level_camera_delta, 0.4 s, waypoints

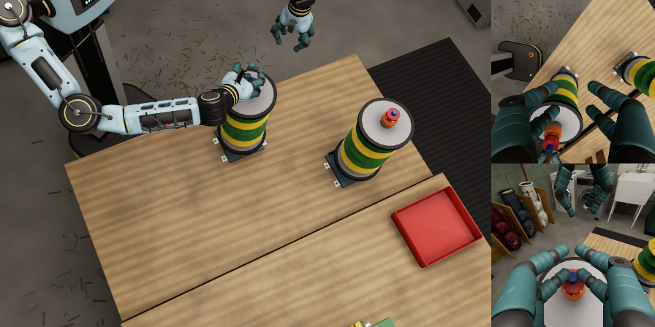R 114 1125 704, 50 44 74, 82 3 -57, 6, tips 19 -12 131, 19 10 131, -19 12 130, -19 -11 130. L 221 1123 821, 0 100 0, 91 0 -41, 36, tips 19 26 131, 19 -27 131, -19 -26 131, -19 26 131. Base. Camera 1589, 8 93 36, 100 -8 0

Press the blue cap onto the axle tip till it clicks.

R499495500500500500522t500490500i500513500m500511500r500489500 L498499501500500500499t500501500i500500500m500500500r500500500 B500500500
